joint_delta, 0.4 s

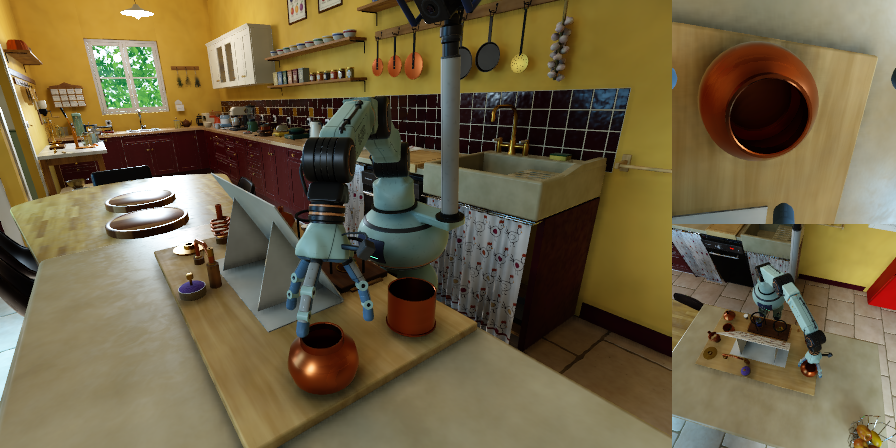R joints -41 55 44 -4 58 61, 574 496 141, 25 21 -94, 92 -35 17, 142, tips 0 -81 147, 70 41 146, -71 40 146. Torso joints 308. Base. Camera 815 935 477, -50 -79 -34, -84 55 -4

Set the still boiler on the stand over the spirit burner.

R501508513499479501500t500501500i500500500m500500500 B500500500
